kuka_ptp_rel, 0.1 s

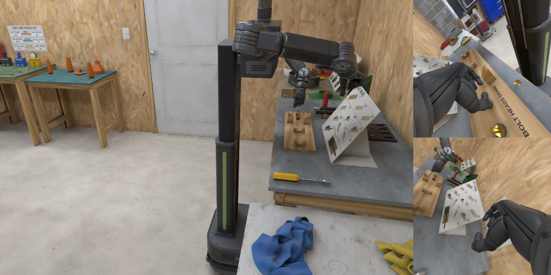R joints 38 108 -46 115 -33 51 110, 381 -358 1252, 10 18 -98, 48 85 21, 19, tips 14 18 91, 14 61 92, 5 36 62, -8 34 55, -18 33 50. L joints 21 80 -69 120 -76 42 102, 236 247 971, -13 -3 -99, 7 100 -4, 9, tips 14 -24 91, 14 -55 92, 5 -36 62, -9 -34 55, -18 -33 50. Torso joints 927. Base. Camera 151 -1495 1595, -23 87 -43, 97 24 -3

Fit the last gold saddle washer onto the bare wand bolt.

R: GRIP(18.7)
L: PTP_REL {A1 -1.79, A2 0.16, A3 -1.61, A4 1.36, A5 -3.59, A6 -0.94, A7 -1.08}
L: GRIP(16.6)
